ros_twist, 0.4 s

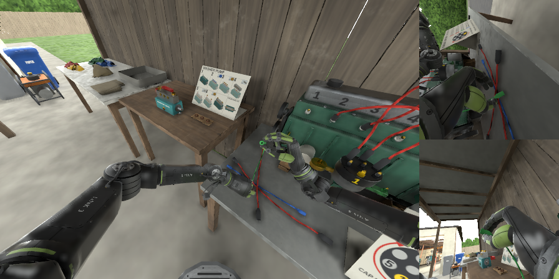R 462 -197 344, 40 92 3, 45 -23 86, 8, tips 15 35 124, 24 58 126, 6 59 125, -10 43 56, -22 42 51. L 454 -168 64, 51 -44 -74, 65 76 0, 29, tips 15 -25 124, 23 -69 125, 6 -69 125, -10 -40 66, -21 -39 59. Base. Head 0 41. Camera 107 -3 674, 75 0 -66, 0 -100 0

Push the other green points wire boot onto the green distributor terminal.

right_twist: {linear: {x: -0.001, y: 0.001, z: 0.001}, angular: {x: 0.00, y: 0.00, z: 0.00}}
right_gripper: {position: 0.000}
right_thumb: {thumb_x: 0.000, thumb_y: 0.000, thumb_z: 0.000}
right_index: {index_x: 0.000, index_y: 0.000, index_z: 0.000}
right_middle: {middle_x: 0.000, middle_y: 0.000, middle_z: 0.000}
right_ring: {ring_x: 0.000, ring_y: 0.000, ring_z: 0.000}
right_little: {little_x: 0.000, little_y: 0.000, little_z: 0.000}
left_twist: {linear: {x: 0.012, y: -0.033, z: -0.010}, angular: {x: 0.10, y: 0.10, z: 0.03}}
left_gripper: {position: 0.030}
left_thumb: {thumb_x: 0.000, thumb_y: 0.000, thumb_z: 0.000}
left_index: {index_x: 0.000, index_y: 0.000, index_z: 0.000}
left_middle: {middle_x: 0.000, middle_y: 0.000, middle_z: 0.000}
left_ring: {ring_x: 0.000, ring_y: 0.000, ring_z: 0.000}
left_little: {little_x: 0.000, little_y: 0.000, little_z: 0.000}
cmd_vel: {linear: {x: 0.000, y: 0.000}, angular: {z: 0.000}}
head: {pan: 0.00, tilt: 0.00}
